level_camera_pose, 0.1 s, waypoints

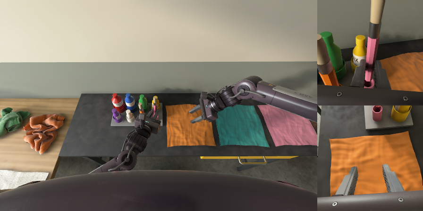R 170 618 327, -57 82 0, 0 0 100, 45. L -19 614 352, 32 34 88, 94 0 -34, 15. Base. Head 0 57. Camera 1568, 0 84 54, 100 0 0
R543654332443582500500500600045 L495654338532534588594500466015 B500500500 E500500

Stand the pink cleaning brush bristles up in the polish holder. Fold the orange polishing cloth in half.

R543654332443582500499499600045 L495656338532534588594500466010 E505499
